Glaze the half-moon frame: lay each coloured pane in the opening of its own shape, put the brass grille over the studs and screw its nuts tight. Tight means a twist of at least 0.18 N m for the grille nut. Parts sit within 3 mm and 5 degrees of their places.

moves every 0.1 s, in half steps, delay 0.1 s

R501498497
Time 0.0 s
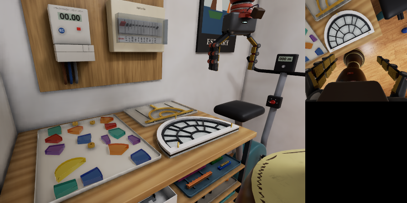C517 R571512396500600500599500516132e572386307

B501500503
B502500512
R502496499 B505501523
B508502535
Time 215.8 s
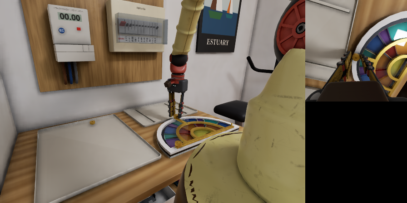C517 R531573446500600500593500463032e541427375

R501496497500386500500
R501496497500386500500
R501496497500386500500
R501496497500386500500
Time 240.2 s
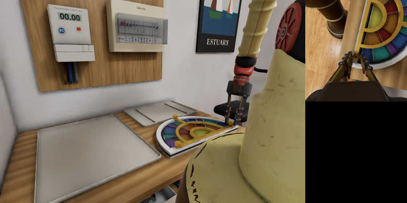C517 R593573425483597481426500567033e581428371

R500496496
R497496495505500497500
R497498495511500492500
R497498495515500485500
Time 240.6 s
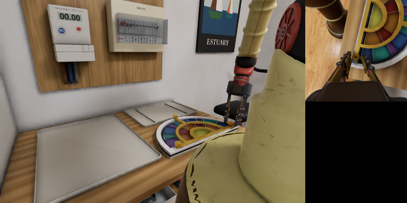C517 R593573424484597483426500567034e579426369

R499498494518500483500
R499498494518500483500
R499498494518500483500
R498498496513500486500
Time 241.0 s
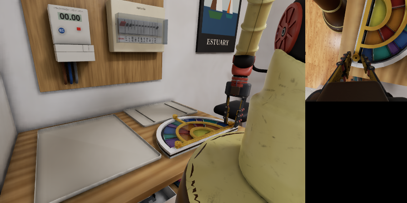C517 R593573424496600495426500567034e575421364

hold
hold
R501498497
hold
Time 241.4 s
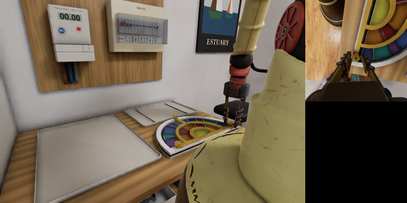C517 R592574424500600499426501567034e574421363

hold
hold
R497496495
hold
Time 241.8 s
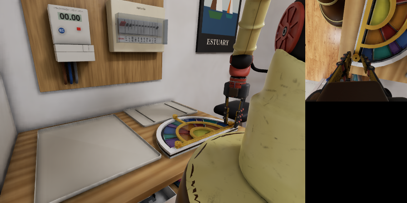C517 R592573423500600499426501567034e574420363

hold
R501496497
hold
R501496497500500500497
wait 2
R502496499502500499482
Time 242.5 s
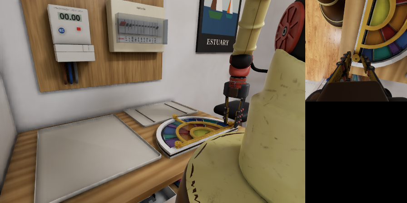C517 R592573423500600499426501567031e573420362

hold
hold
hold
hold
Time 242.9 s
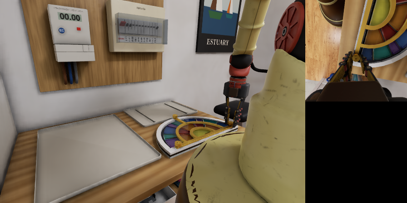C517 R592573423501600500426501567023e573420362

hold
R500498496500500500504
hold
hold
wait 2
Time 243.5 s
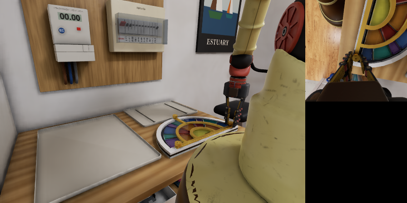C517 R592573423501600500426501567023e573420362

hold
hold
R501498497500544500500
R501498497501590502500
R500498496501610502500
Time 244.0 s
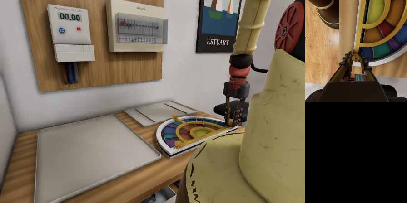C517 R592573423500600500449500586023e574420362

R500498496500610500500
R500498496500610500500
R500496496500612500500
R500496496500612500500
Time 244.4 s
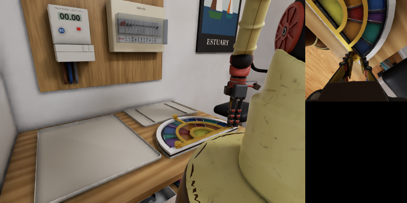C517 R592573423500600499536500593023e574420362

R498496496500610500500
R498496496502610499500
R498496496502610499500
R499496498500612500500
